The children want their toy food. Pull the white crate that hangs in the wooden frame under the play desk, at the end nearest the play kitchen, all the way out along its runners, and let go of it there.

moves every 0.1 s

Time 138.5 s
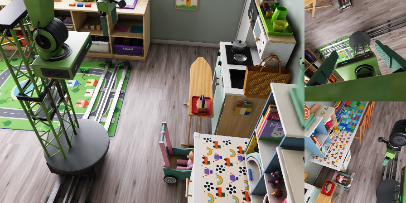C545 R453654525499600500475500403104e382502544

hold
B500496495
B500484481
B500470463
B501458448
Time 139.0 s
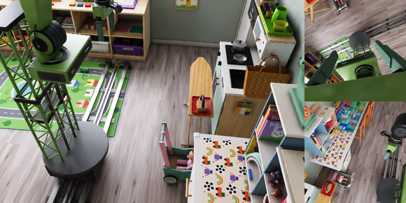C545 R449654509499600500468500405104e381502536

B503451440
B505451439
B506457445
B506467458
B505481475
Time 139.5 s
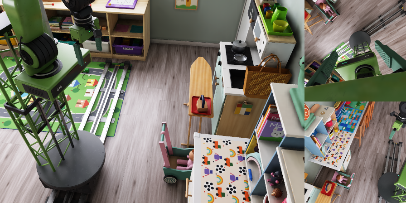C545 R438655468500600501450500413104e376502507

hold
hold
hold
hold
hold
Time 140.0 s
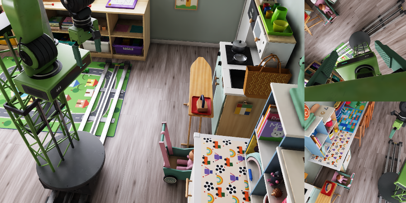C545 R438655467499600500450500414104e376502505

hold
hold
hold
hold
R509505496499501499460
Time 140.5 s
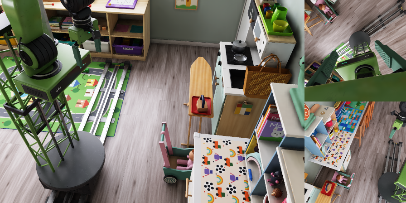C545 R439655467500600500449500414104e376502505

R519512492498503497460
R530519488498504496460
R535523486497505494460
R541527484496505493460
R544530483496506492462
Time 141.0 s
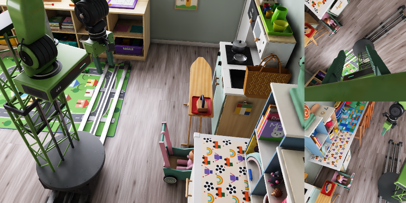C545 R457667460509599494442500418048e395505494

R545532483496507490500
R544532483496507489500
R543533484497506489500
R542535485497506489500
R540538486498506488500
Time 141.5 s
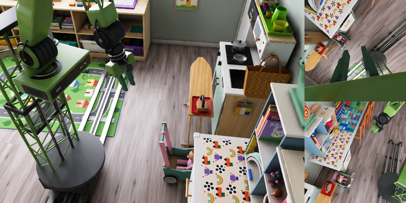C545 R481686451526596486433508426032e426515479

R539538488499506488500
R537539489500506488500
R534540490500506488500
R530541492500506489500
R528541493501506490500
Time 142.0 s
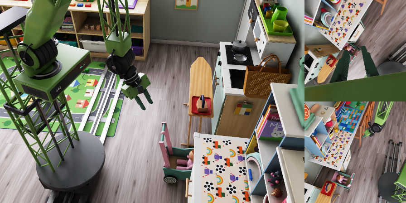C545 R499708446543588483428522434032e457534464

R526542494502506490500
R524543494503506490500
R522544495503505491500
R520544496503505491500
R519545497504506492500
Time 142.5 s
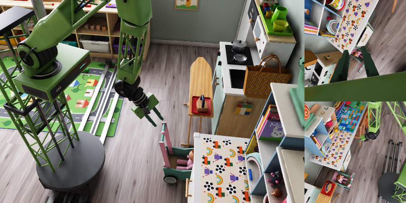C545 R512732443556581482427538444032e483562450

R517547497504506493500
R516549497504505493500
R515551498505505493500
R514551498505505494500
R513551498505506495500
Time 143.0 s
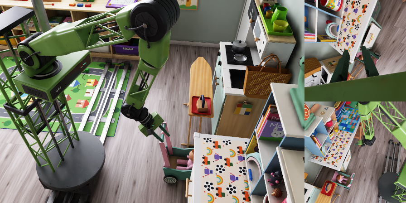C545 R520759442563576483427551456032e504595440

R513552499505506495500
R513553499505505495500
R512552499505505496500
R512552499506505496500
R513552499506505496500
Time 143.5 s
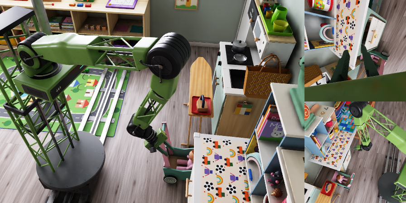C545 R527788441567572484427561469032e516629435

R512552499506505497500
R512552500506505497500
R513552499506504497500
R513552498506504498500
R512552499506505498500
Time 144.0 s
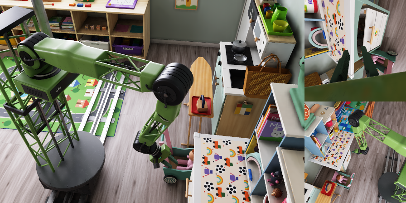C545 R534814440570571486428567482032e521659434

R513552500506505498500
R513552499506505498500
R512551499507504498500
R512552499507504498500
R512551499506505498500
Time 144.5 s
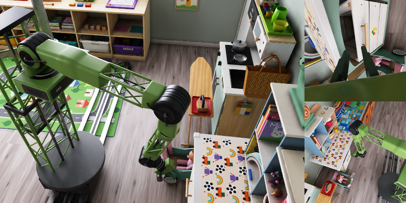C545 R542846440571569489430572498032e522687434

R511547500505504498500
R510541500505503498500
R508533499504503499500
R506526499503503499500
R504518500502502499500
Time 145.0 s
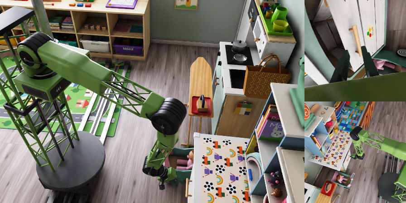C545 R546866440573568490433573508032e520708437

R502512500
R501505500501500500500
hold
hold
hold
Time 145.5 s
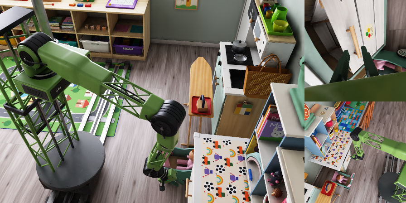C545 R547868440573568491433573509032e519711437

hold
R507507500
R514515500
R518521500
R520521499
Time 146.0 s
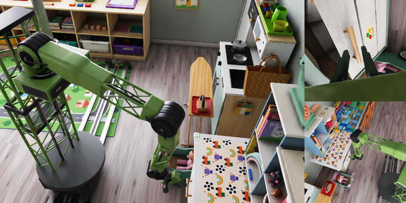C545 R553874440573568491433573509032e519715439

R519519498
R517515497
R512511498
R507508499
R503503500
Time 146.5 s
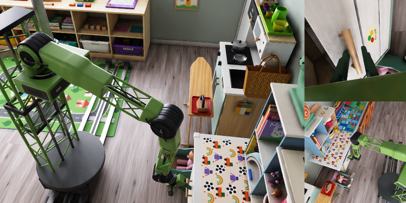C545 R560881439573568491433573509032e518722442

hold
hold
hold
R500500500500500500468
hold
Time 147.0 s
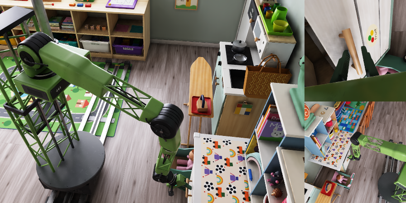C545 R560881439573568491433573509029e518722443

hold
hold
hold
hold
R496501500
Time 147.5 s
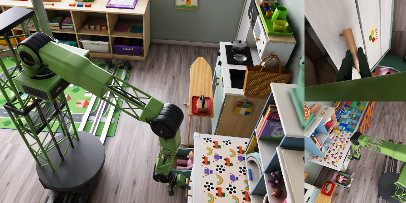C545 R560881439573568491433574509015e518722443

R490501501
R480501503500500501500
R468501504
R457501506500500502500
R454502506500501503500
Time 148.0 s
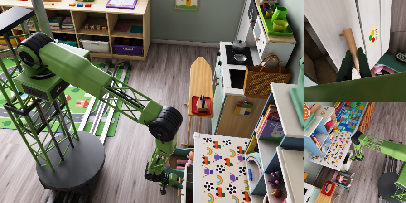C545 R546881441573568490433573509015e517723440

R453502506
R451502506501500503500
R451502506501500503500
R451502506501500503500
R451502507501500503500
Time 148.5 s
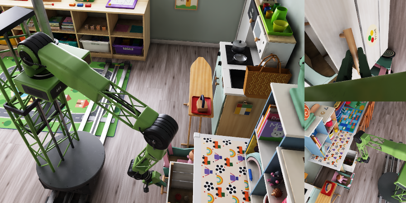C545 R521881444571570491431572509016e511727432

R451502507501500503500
R451502507501500503500
R450502506501500503500
R453502506501500503500
R459502505500501503500
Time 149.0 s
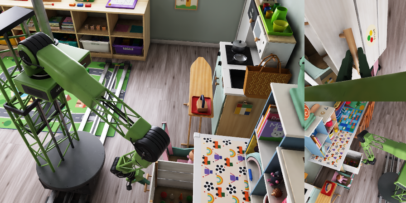C545 R496881447569572491429570509016e502735421

R467502504500501503500
R474502504
R480502503501500502500
R485502502
R491502501
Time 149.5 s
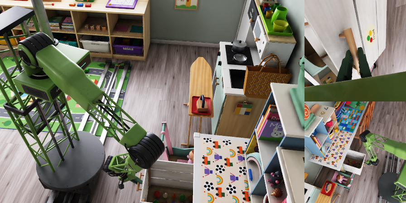C545 R486881449568573491428569509016e495740415

R493502501
R493502502
hold
hold
R492502501500500502520
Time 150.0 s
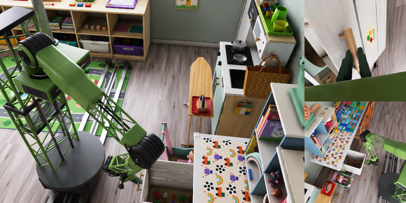C545 R486881449568573491428569509015e495740415

hold
hold
hold
hold
hold
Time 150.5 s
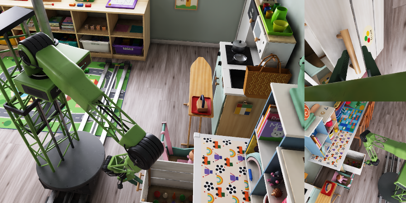C545 R484882449567574491427568509036e495740414

R498497501
R493491501
R485484502
R477477503501500501500
R474473503501500503500
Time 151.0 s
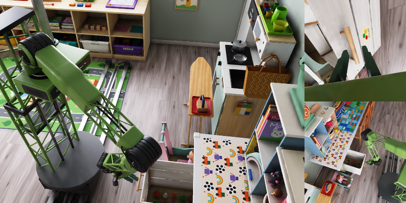C545 R476873450566575491426566510036e492738410

R474472503500500503500
R478477504500500503500
R484483503
R490490501
R496496500
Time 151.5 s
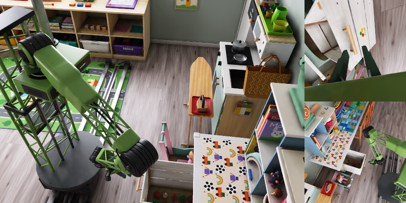C545 R467864451563577491424564510036e488733402

hold
hold
R500500500
hold
hold
